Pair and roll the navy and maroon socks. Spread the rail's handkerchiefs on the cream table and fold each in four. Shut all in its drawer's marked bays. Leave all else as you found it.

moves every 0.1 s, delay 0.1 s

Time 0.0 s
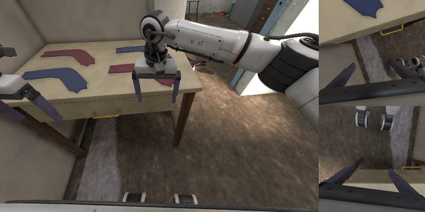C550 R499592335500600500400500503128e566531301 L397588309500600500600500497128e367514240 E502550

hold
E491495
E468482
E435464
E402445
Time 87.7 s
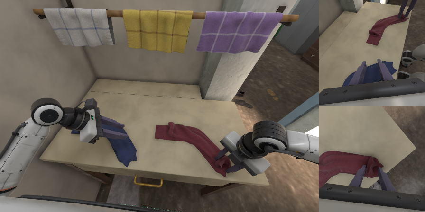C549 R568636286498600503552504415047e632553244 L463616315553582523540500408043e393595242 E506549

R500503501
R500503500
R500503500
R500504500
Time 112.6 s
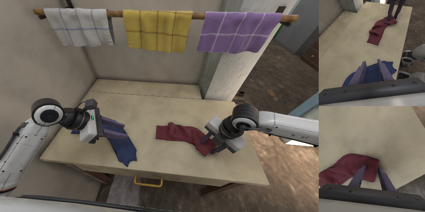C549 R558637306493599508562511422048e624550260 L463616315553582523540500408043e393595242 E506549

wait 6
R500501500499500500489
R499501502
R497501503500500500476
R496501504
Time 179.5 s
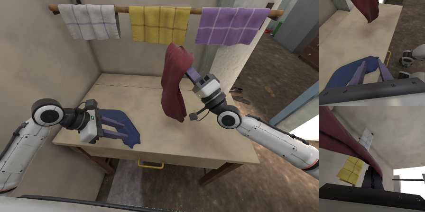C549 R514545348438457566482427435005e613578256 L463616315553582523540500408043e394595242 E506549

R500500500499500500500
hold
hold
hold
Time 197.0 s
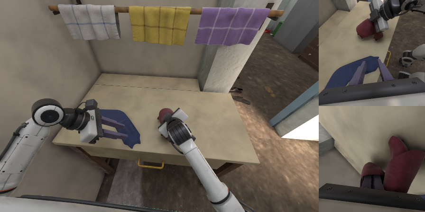C549 R513630351492562578428551453005e557610237 L463616315553582523540500408043e394595242 E506549

R500506503495503495500e495496515
R500506502494503494500e491495516
R500504501494502494510
R501502500496500494504
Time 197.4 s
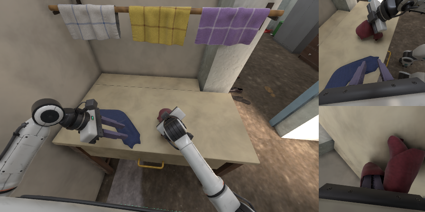C549 R513632351498567574430552452005e555608242 L464616315553582523540500408043e394595242 E506549

R500500498498497494508e495498502
R500498497499495494500
R500497497499494494500
R500497497500494494500
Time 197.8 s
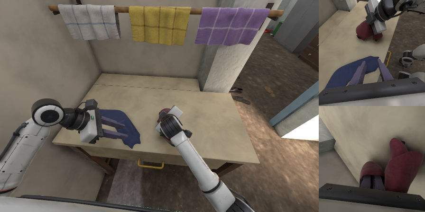C549 R513633351502570572436556447008e553608244 L463616315553582523540500408043e394595242 E506549

R500497497500494494500e499501498
R500496496500495494500
R500495496500495495500
R500495495500494495500
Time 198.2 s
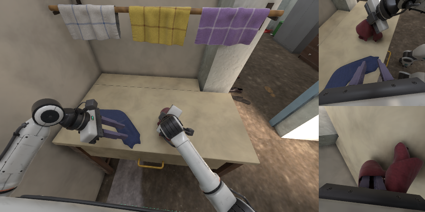C549 R513631349502570572447561442012e554608243 L463616315553582523540500408043e394595242 E506549

R500495495500494494500e500501497
R500494494500495494500
R500494494500495495500
R500497496499497497500
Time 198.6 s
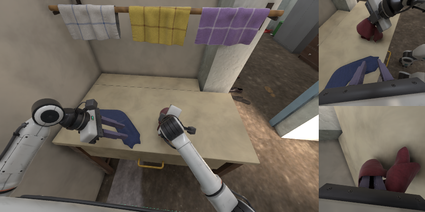C549 R513629347502569572457566438012e555608243 L464616315553582523540500408043e394595242 E506549

hold
R499500500500500500500
hold
hold
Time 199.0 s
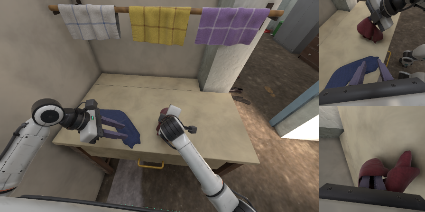C549 R513628346502570572461566436012e555608243 L464616315553582523540500408043e394595242 E506549

hold
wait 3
L505501506500501500500
L510501513500503500497
L513501517500504500500
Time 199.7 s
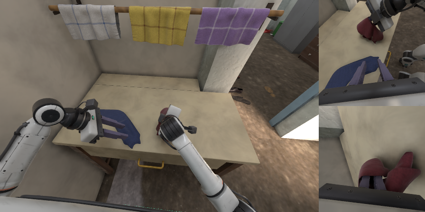C549 R513628346502570572461566436012e555608243 L464617316553582523539500408043e394595243 E506549

L515502519500505500500
R500500500 L517502521500505500500
L518502523501505500495
L519503525501505500500
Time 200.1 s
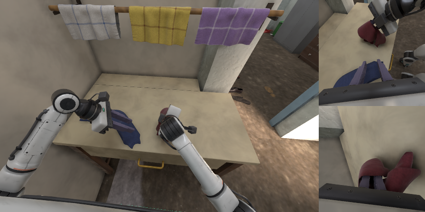C549 R513628346502570572461566436012e555608243 L471617324554582518532499405040e399596255 E506549

L520503526500506500500
L520502526500506500500
L520502526501506500497
L520503526501505500500
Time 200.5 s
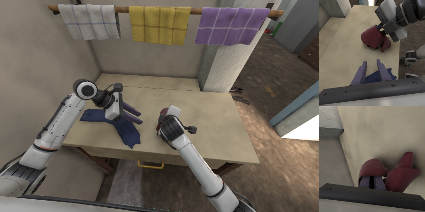C549 R513628346502570572461566436012e555608243 L480619335556582513524499403037e407594267 E506549

L520503526500505500500
L520502525500506500500
L518502524501505500496
L517502522501504500500
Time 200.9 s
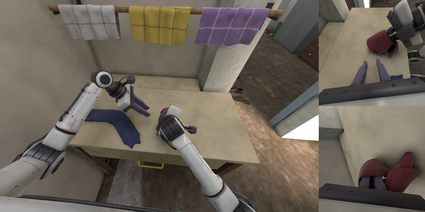C549 R513628346502570572461566436012e555608243 L489620347557582508514499401034e417591279 E506549

L515502520501504500500
L513502517501504500500
L510501514500503500500
L506500508
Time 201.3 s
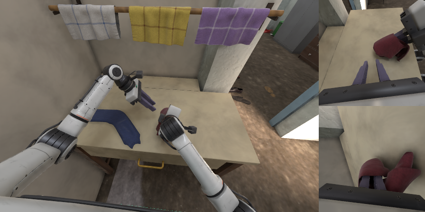C549 R513628346502570572461566436012e555608243 L496621355557582504507500400030e425586287 E506549

hold
hold
hold
L500502496501501498496
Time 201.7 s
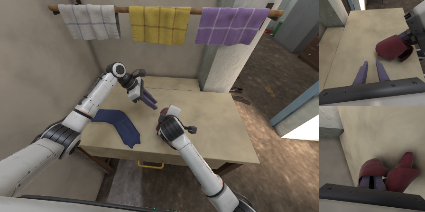C549 R513628346502570572461566436012e555608243 L497621357557582503506500400030e427584289 E506549

L501504491501502497492
L501505489500502496500
L502506488500502495490
L504507487500503494500
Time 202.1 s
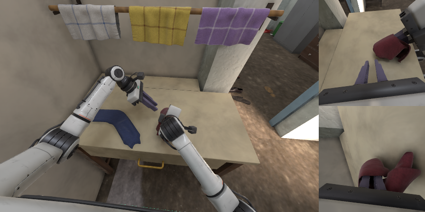C549 R513628346502570572461566436012e555608243 L497622355560580503504500400022e426587286 E506549

L505508487500503494494
L506508490500503493500
L507508492500503494500
L509509494500502496500
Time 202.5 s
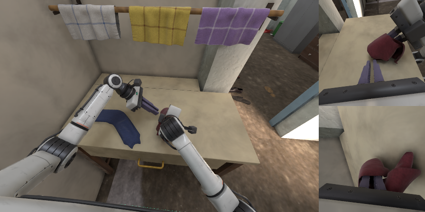C549 R513628346502570572461566436012e555608243 L499626349568574500500500400011e424591282 E506549

L509509496500501498500
L510509497500501499500
L511509498500500499503
L511509499500500500500
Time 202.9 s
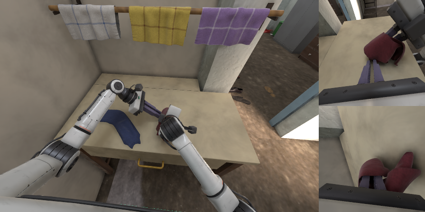C549 R513628346502570572461566436012e555608243 L503630347571571498497500400011e426593280 E506549

L510508500
L510507500500500500496
L510506499
L507503499
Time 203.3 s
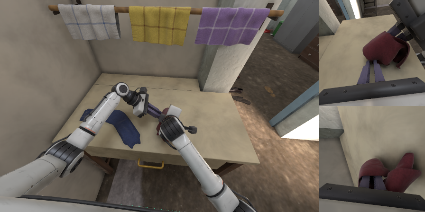C549 R513628346503570572461567436012e555608243 L507633347571571498497500400014e429594280 E506549

L504500500
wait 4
L502499500
L502501500
L502502500
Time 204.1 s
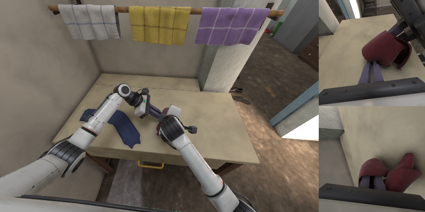C549 R513628346503570572461567437012e555608243 L509634347571571498497500400010e430594280 E506549

L502503500
L502503500
L501503500
L500504500
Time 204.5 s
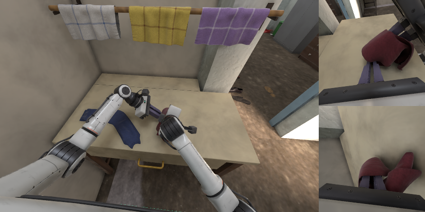C549 R513628346502570572461567436012e555608243 L509636347571571498497500400010e430594280 E506549

L500505500
L500500500500500500500
hold
hold
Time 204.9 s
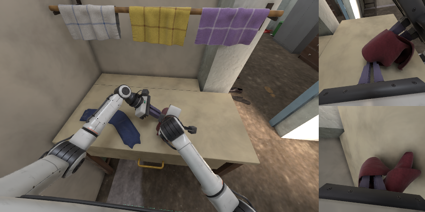C549 R513628346502570572461567436012e555608243 L509636347571570498497500400010e430594280 E506549

hold
hold
hold
L500501500
hold
L500502500
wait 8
R500498498500499499500
R500495495500499498503
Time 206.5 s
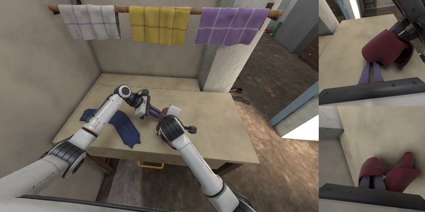C549 R513628346502570572461567436012e555608243 L509636347571570498497500400010e430594280 E506549

R500494493500498498500
R500492493500497498500
R500492492500497497500
R500492491500498497500e497501495
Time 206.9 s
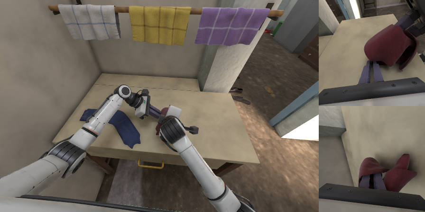C549 R513625343501569572466568435015e556608242 L509636347571570498497500400010e430594280 E506549

R500492492500498497500e496501495
R500492493500498497500
R500493493500498498500
R500494494500498499500
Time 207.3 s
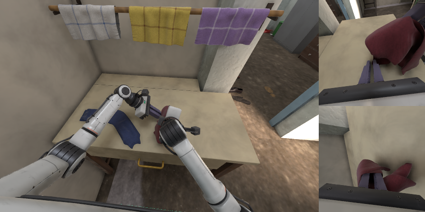C549 R512621339502569572471569434015e555609240 L509636347571570498497500400010e430594280 E506549

R500497497500499499500
L500502500
hold
hold
